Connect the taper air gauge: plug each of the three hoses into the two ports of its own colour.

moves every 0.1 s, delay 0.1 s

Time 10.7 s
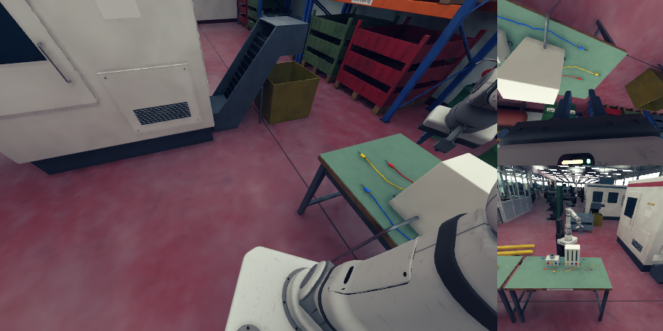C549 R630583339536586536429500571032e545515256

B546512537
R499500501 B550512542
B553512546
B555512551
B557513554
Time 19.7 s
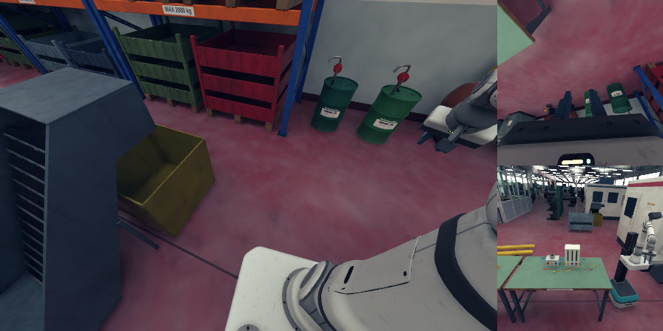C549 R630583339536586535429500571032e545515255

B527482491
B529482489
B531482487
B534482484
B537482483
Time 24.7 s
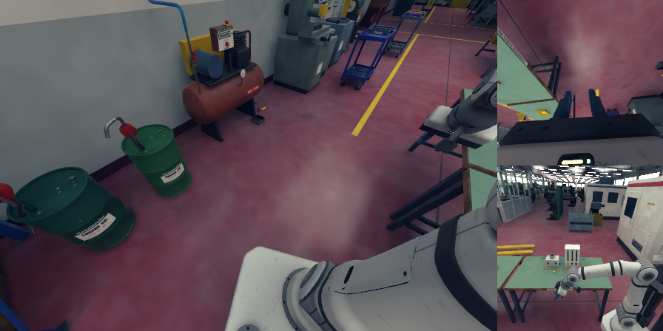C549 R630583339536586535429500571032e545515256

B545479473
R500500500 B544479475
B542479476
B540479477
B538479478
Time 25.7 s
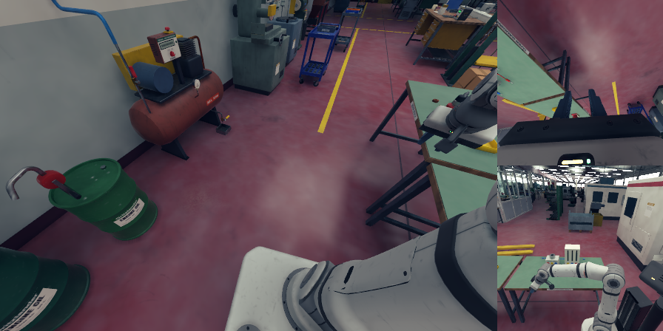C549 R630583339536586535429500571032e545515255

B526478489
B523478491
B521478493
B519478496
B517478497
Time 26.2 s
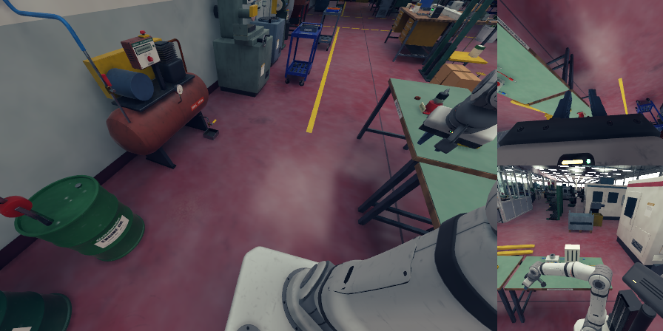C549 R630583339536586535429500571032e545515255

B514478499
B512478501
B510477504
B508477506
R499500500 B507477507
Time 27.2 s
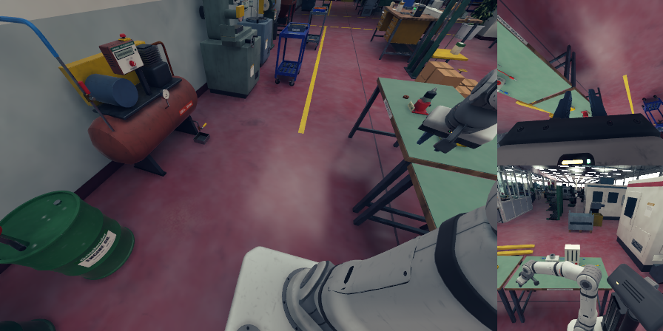C549 R630584339536586535429500571032e545515254

R501500500 B513477486
B520478481
B527478474
B533478466
B539478456
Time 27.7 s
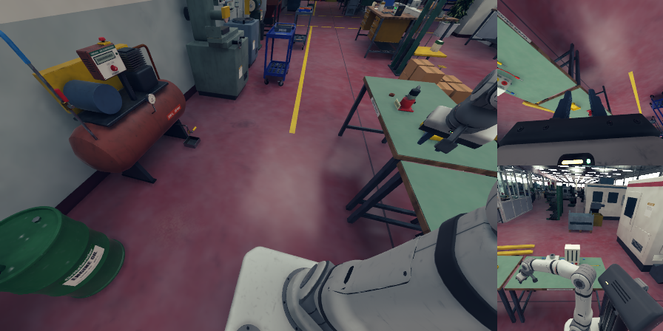C549 R630583339536586535429500571032e545515256

B544478448
R501500500 B549478442
B552478434
B555478428
B557477424
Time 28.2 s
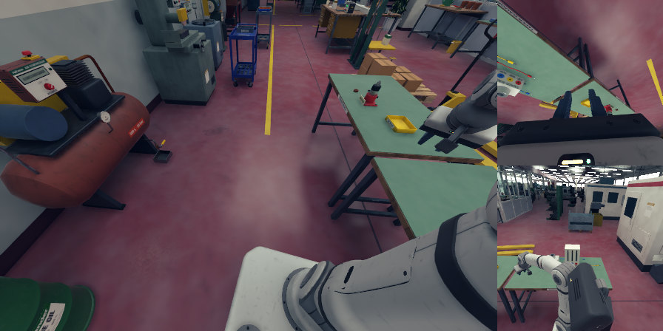C549 R630584339536586535429500571032e545515256

R500499499500501500500 B559476423
R502501500 B559476424
B557477427
B557474433
R502501501 B554473437
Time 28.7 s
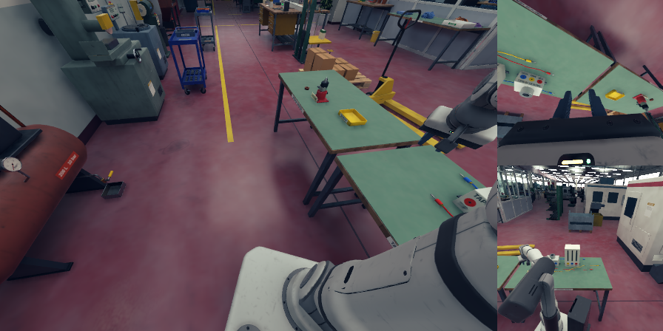C549 R631583339536586535430500571032e546515257

B550475441
B547473449
B543472459
B535473465
R497498499 B528472476
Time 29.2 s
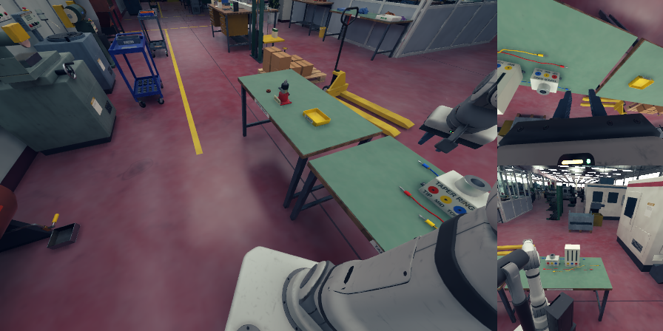C549 R630584339536587535430500571032e544515255

B521471488
R501501500500499500500 B513470496
R499500499 B506470504
B505470502
B507470491
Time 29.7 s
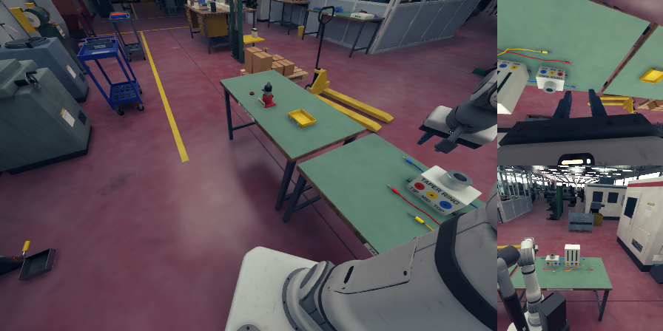C549 R630583339536586535429500571032e545515254

B511470479
B515470470
B519470458
R502500500 B522470447
B524470436
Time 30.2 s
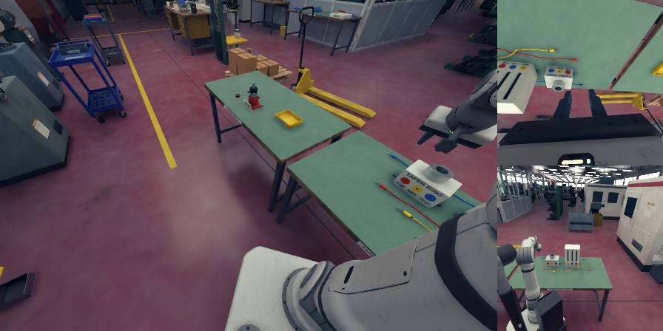C549 R630583339536586535429500571032e545515255

R500500499500501500500 B527470425
R501501500 B529469415
B530470408
B530469404
B532467405
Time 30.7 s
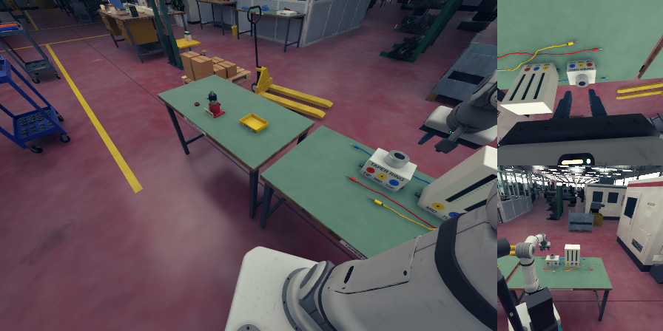C549 R631583339536586535430500571032e546515256

B530468406
B527469408
B527465418
B525465424
B520466432
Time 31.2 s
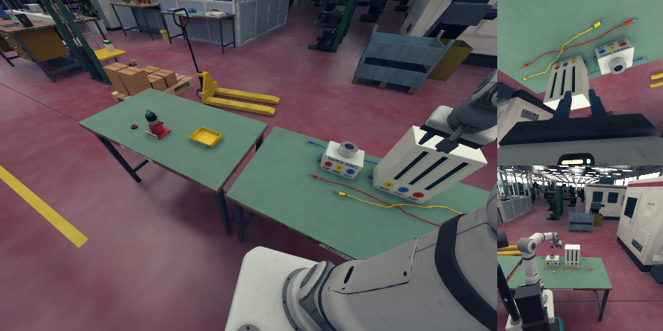C549 R630584339536587535430500571032e544515255

B519463446
R502501502 B515462458
B509463465
B505461478
B502459493
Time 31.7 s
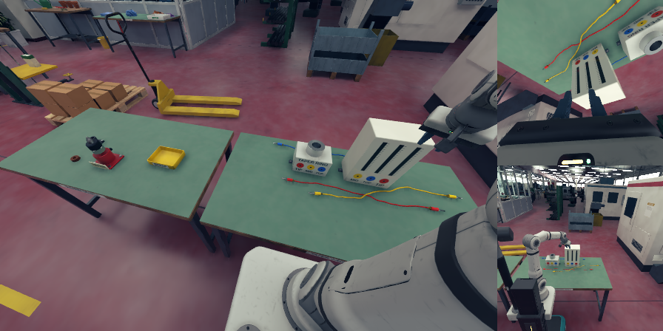C549 R631583339536586535430500571032e545515254

R501501501
R498499499500499500500
hold
hold
hold
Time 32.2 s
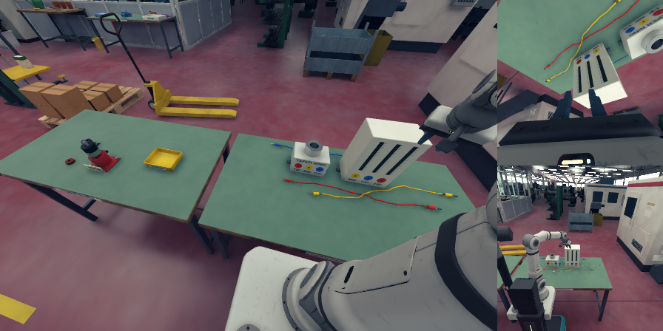C549 R630583339536587535429500571032e544515254

hold
hold
hold
B502500500
B510500502
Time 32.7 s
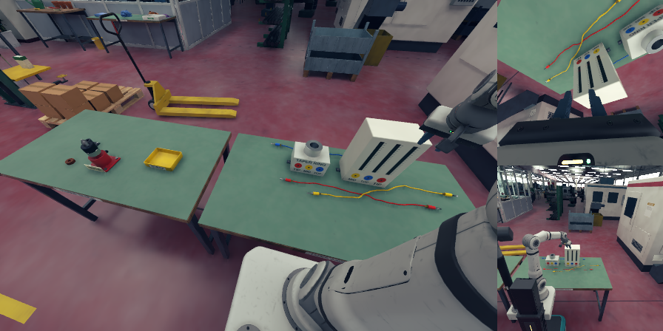C549 R630583339536587535429500571032e545515254

B519500505
B522500506
B515501512
hold
hold
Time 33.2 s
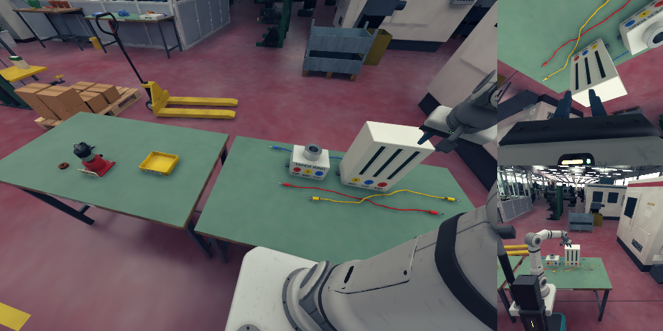C549 R630584339536587535429500571032e545515254

hold
hold
hold
hold
hold
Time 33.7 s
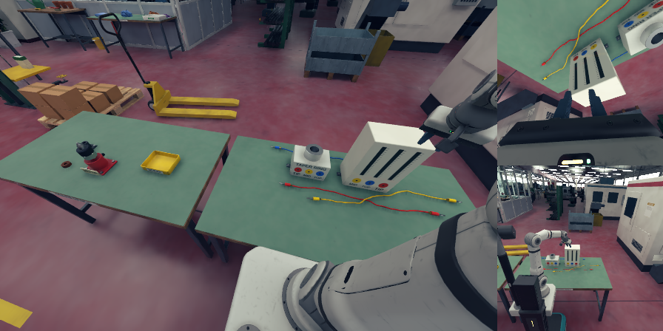C549 R630583339536587535429500571032e545515254

hold
B500500500
R500501500
R500505500e500506500
R500512500e500512500
R500517500e500519500
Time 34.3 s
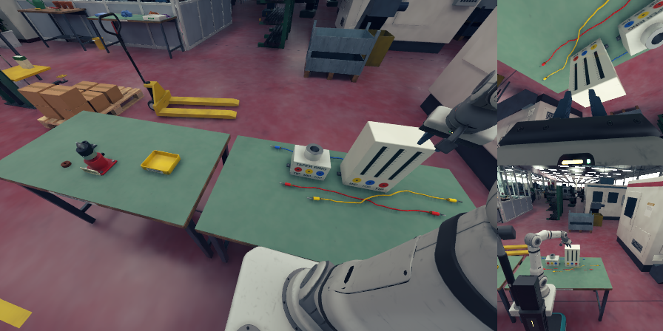C549 R630584339536587535429500571032e545515254

R500521500e500521500
R500526500e500522500
R500527500e501522501
R500525500e500522500
R500523500e500522500
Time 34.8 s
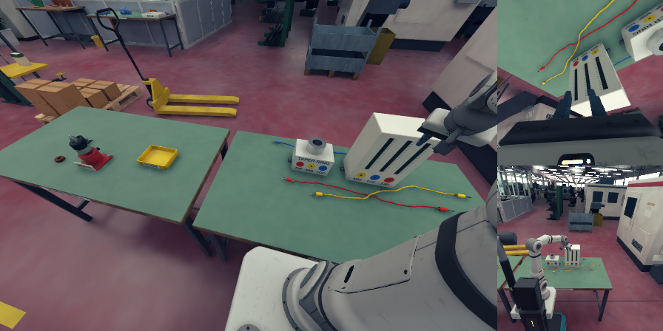C549 R630585339536587535429500571032e545515254

R500522500e500522500
R500520500e500522500
R500521500e500522500
R500522500e500522500
R500521500e500522500
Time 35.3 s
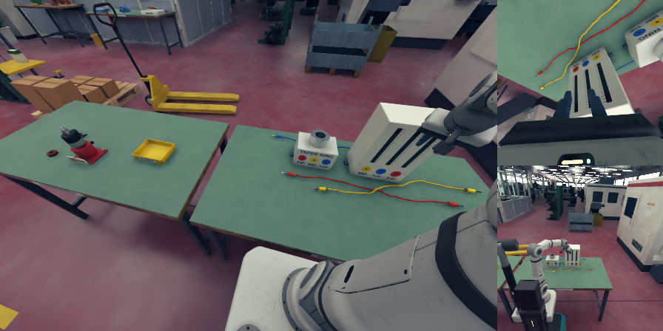C549 R630585339536587535429500571032e545515254

R500521500e500522500
R500521500e500522500
R500523500e500522500
R500521500e500522500
R500521499e500522500
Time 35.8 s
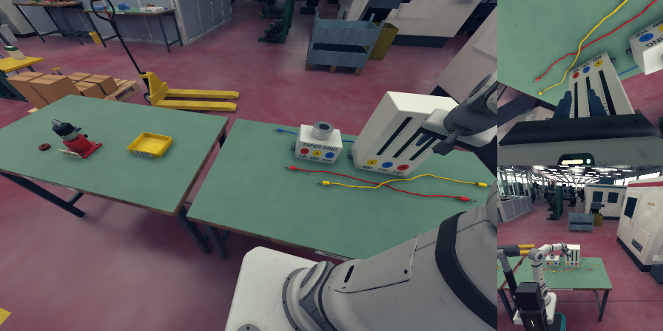C549 R630585339536587535429500571032e545515254

R500521500e500522500
R500522500e500522500
R500520500e500522500
R500516500e499522499
R500510500e499517499
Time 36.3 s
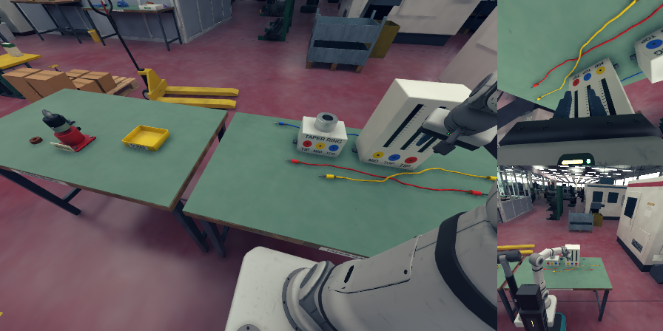C549 R630584339536587535429500571032e545515254

hold
hold
R500501500
hold
hold
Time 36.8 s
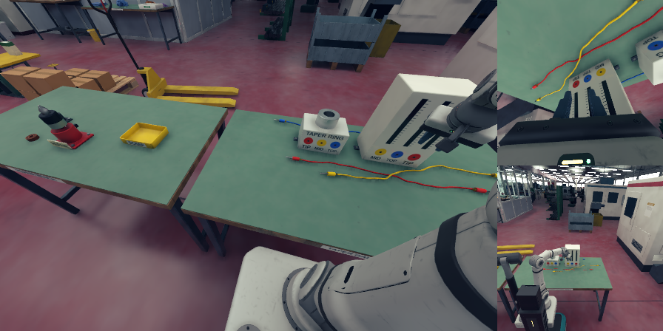C549 R630583339536587535429500571032e545515254

R497502501500496500500
R493503502500491500500
R490505503500486500500
R488506504500483500500
R487507505499482500500
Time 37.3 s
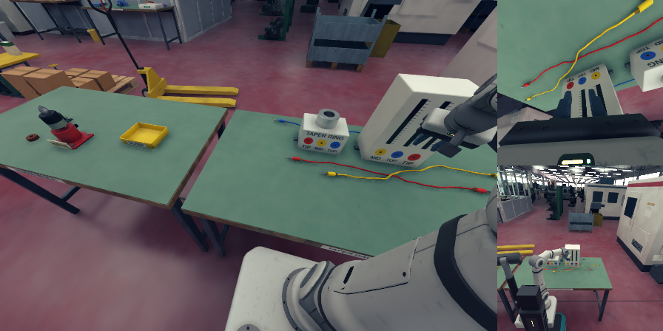C549 R627585341529587541418500557032e544515253

R486507505499481500500
R486508505499481500500
R486508505500481500500
R486508505500480500500
R486508504500480500500
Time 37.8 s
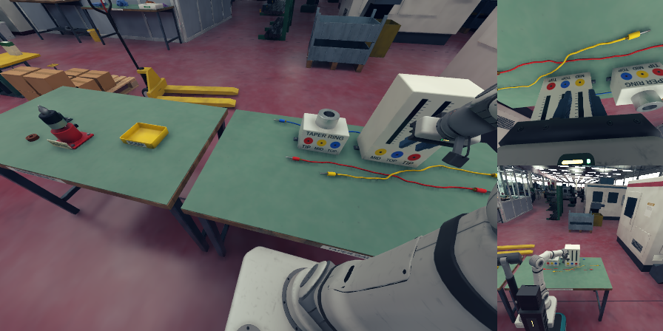C549 R620589343514587548404501526032e545515254

R486508504499480500500
R485507504499481500500
R486507504500481500500
R486508503500480500500
R486509503500480500500
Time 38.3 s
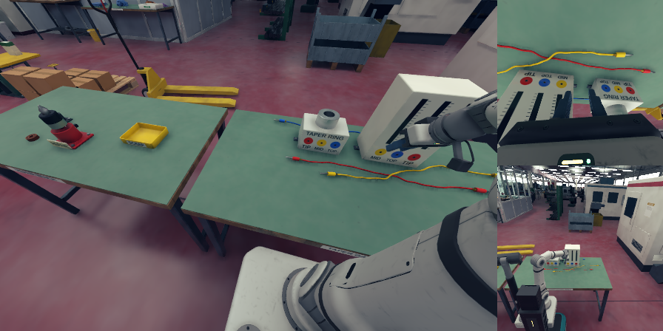C549 R612593345497587549400501492032e548515257

R486509504499481500500
R486509503499481500500
R486509503500480500500
R486509502500480500500
R486509502499481500500
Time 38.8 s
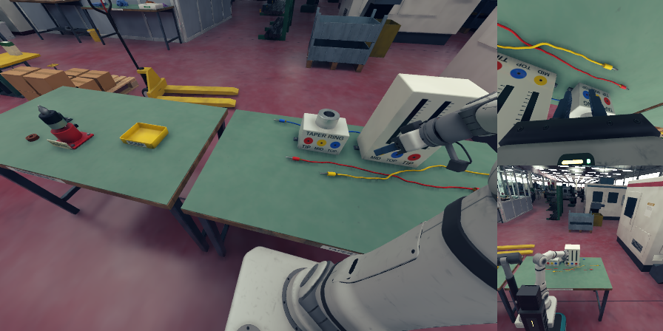C549 R605597347481587545409502458032e552515260

R486510503499481500500
R486510503500481500500
R486510502500481500500
R487509502500481500500
R487510502499480500500
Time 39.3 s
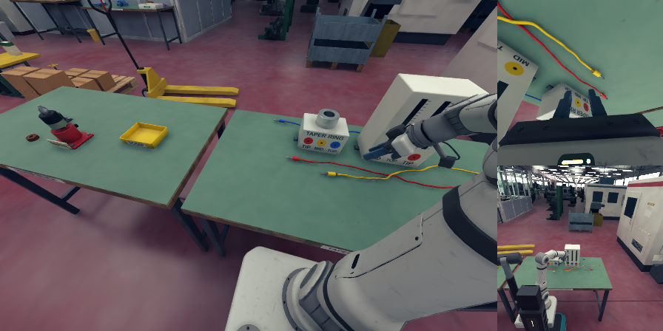C549 R598602348467588535429501430032e556516266

R487511502499480500500
R487511502499481500500
R487510502500481500500
R487510501500481500500
R487511501500481500500
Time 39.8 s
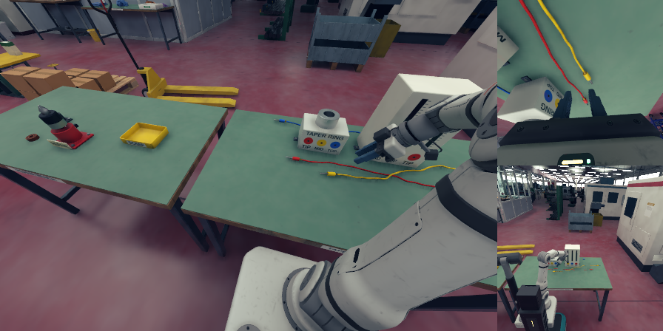C549 R591608349458588521457501410032e560518272

R487511501499481500500
R488511502499482500500
R490509501500484500500
R492507501500486500500
R494506500500489500500
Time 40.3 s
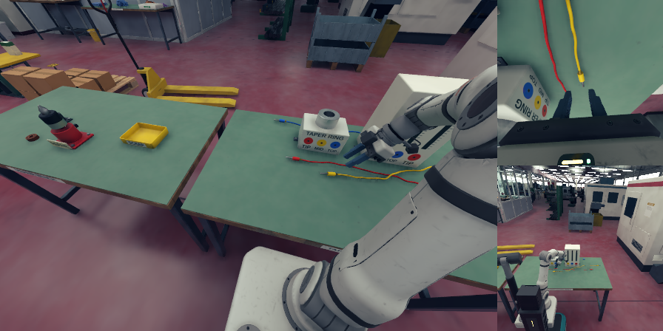C549 R585613349454588507486500401032e563520278

R495505501500493500500
R497502500500496500500
hold
R500500500
hold
R499502500
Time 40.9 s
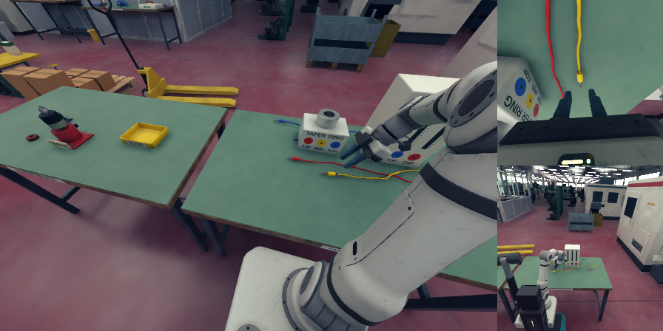C549 R584614350453588503493500400032e563520280

R496512500500501500500
R493523500500502500500
R492531501500503500500
R492533501
R494529501500501500500
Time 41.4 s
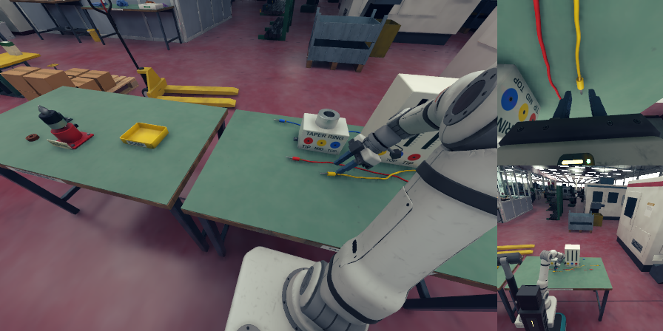C549 R581626350453588505490500400032e564522283

R497521500
R499511500
R500503500
hold
R501499500500500500468
hold
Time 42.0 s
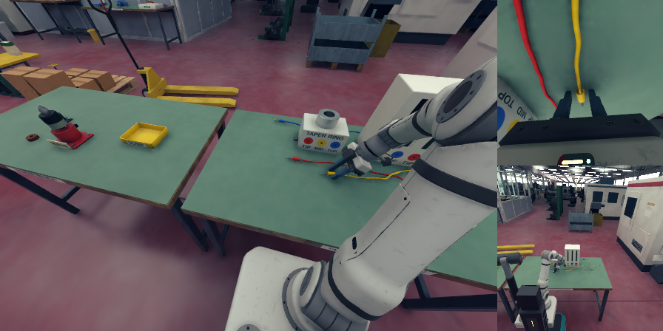C549 R580632350453588505490500401032e566523286

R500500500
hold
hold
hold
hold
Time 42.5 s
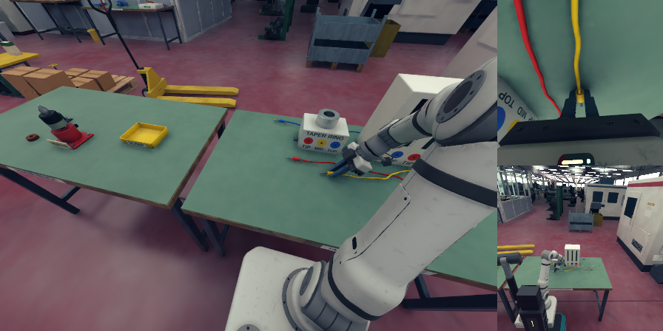C549 R580632350453588505490500401014e566523286

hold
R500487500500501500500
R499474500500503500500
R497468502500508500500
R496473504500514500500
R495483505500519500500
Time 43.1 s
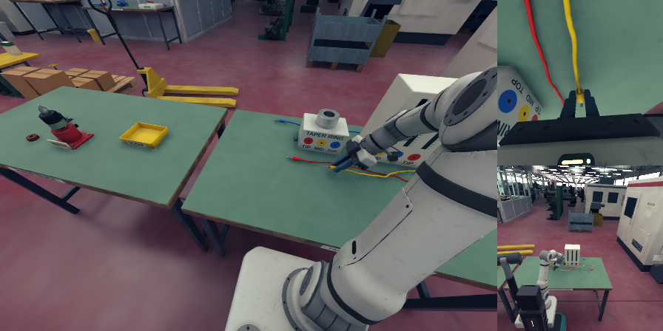C549 R579621351454588510479500402016e561520279

R495492505500520500500
R495498506500520500500
R496500506500520500500
R496499505500521500500
R496499505500521500500
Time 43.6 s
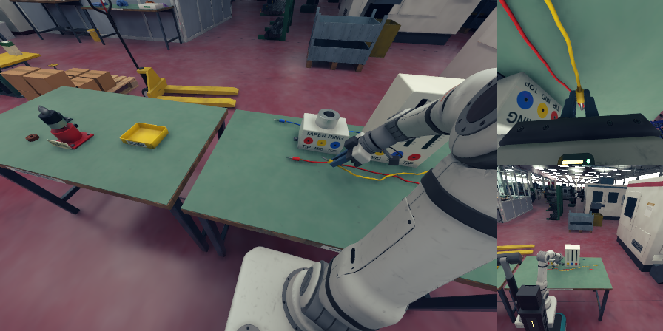C549 R577619354461588525446500416014e556518273

R496499505501520500500
R496500504501520500500
R497500504500520500500
R497499505500520500500
R497499505500520500500
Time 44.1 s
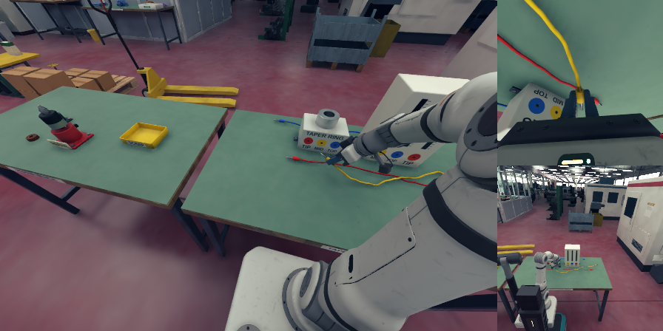C549 R575619356472588538419500441014e551516267

R497499504500520500500
R497499504500520500500
R497500504500520500500
R497499504500521500500
R497499503500521500500
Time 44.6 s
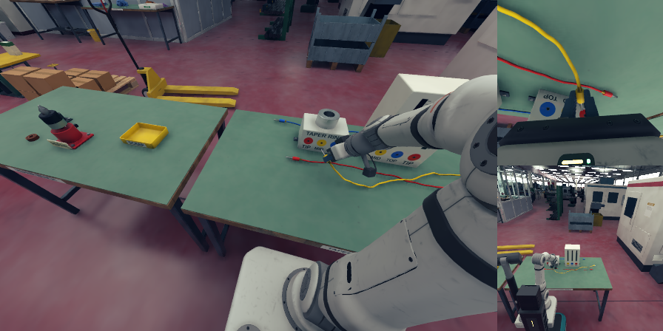C549 R574619358488589545404500473014e547515262

R497499503501520500500
R497499503501520500500
R497500503500520500500
R497500504500520501500
R498500508500518501500
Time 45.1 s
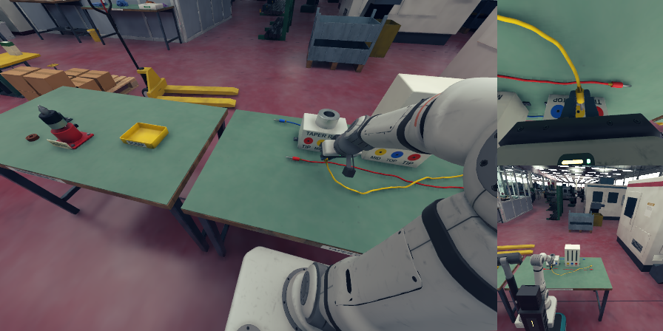C549 R572619360504588547400500509014e545515259

R500500511500515500500
R502502516500510500500
R503503517
R503502512500502500500
R501501504500501500500
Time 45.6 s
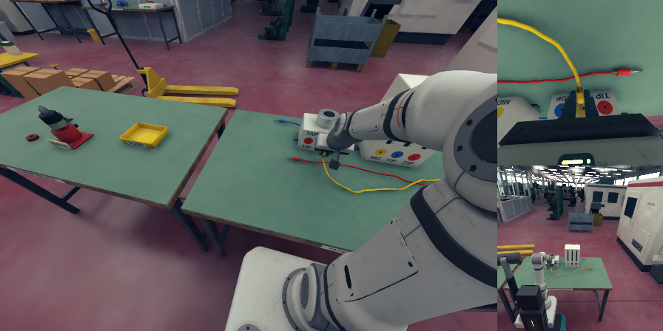C549 R573620367511589545403500524014e546515265

R500499500
hold
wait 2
R500500501497500501500
R500500502494500502500
R500501504492500502500
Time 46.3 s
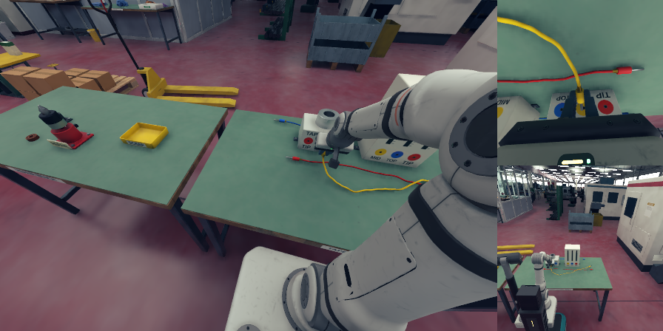C549 R573619367511590543403500524014e547516267

R500501504491501502500
R499501504491501502500
R499501503491501503500
R500500502493500502500
R500500502495500501500
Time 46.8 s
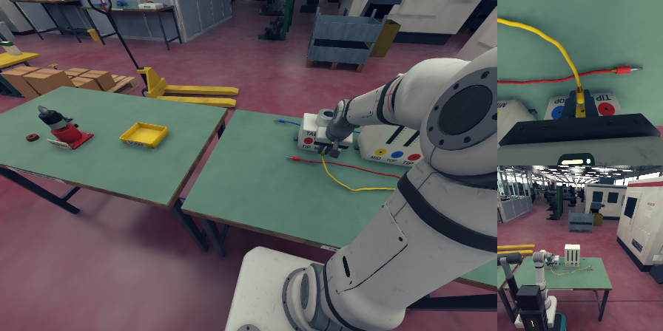C549 R573620369507596529403500525014e549517274

hold
R500500500
hold
hold
R501500502
R501500505500499501500
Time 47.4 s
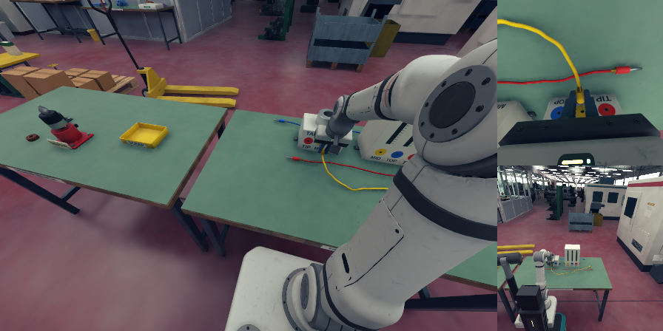C549 R573620369507596526403500525014e549517275

R502500507
R502500509500500500500
R502500509
R503500511
R503500511
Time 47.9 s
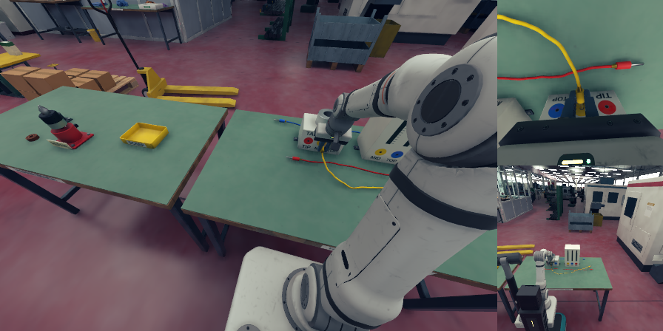C549 R574620373506596526403500524014e550519279

R504499511
R504499514
R504499514
R505500517
R506500519
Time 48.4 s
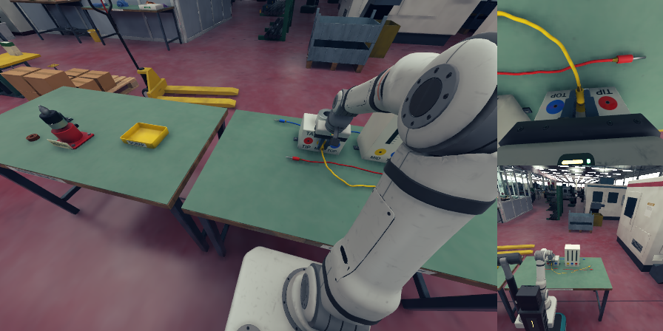C549 R575620377505597523403500524014e551520285

R505500518
R505500516
hold
hold
R503500508
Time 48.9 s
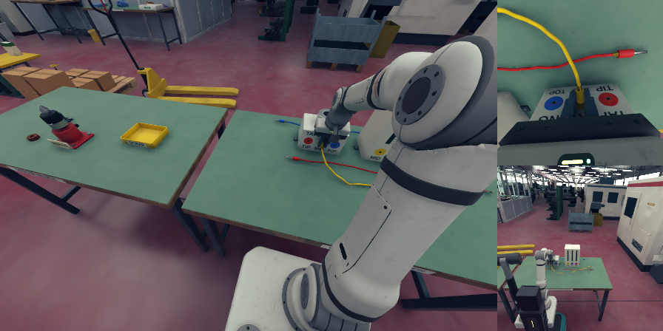C549 R575620379505597522403500524014e552521287

R502500504
R501500501
R500500498
hold
hold
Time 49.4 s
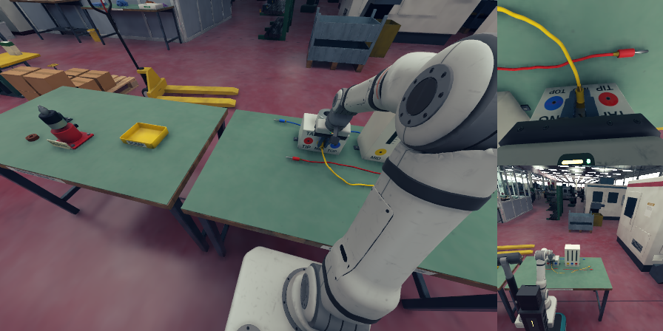C549 R575620378506597525403500524014e551520283

R500499500500500500500
hold
hold
hold
R500500499500500500518
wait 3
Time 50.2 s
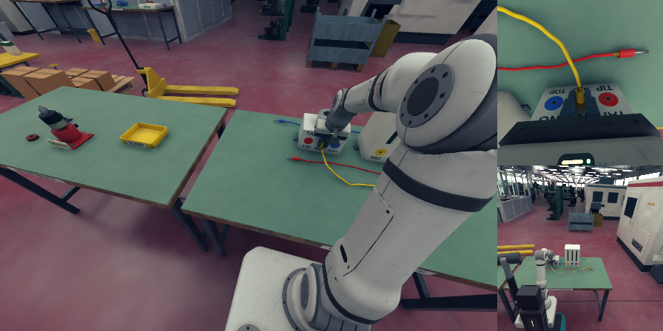C549 R575620378506597525403500524027e551520283

R500499500
R499491497
R500480493
R506470486501503499500
R516466480501507499500
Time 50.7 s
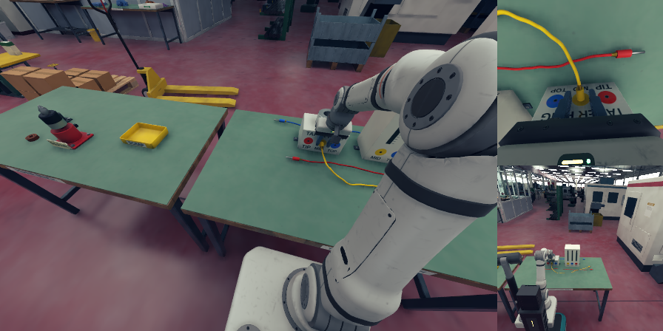C549 R575615376506597525403500524032e550518278

R530473476501512498500
R542485474501516498500
R548494473501518498500
R549496472501519497500
R549495472501519497500
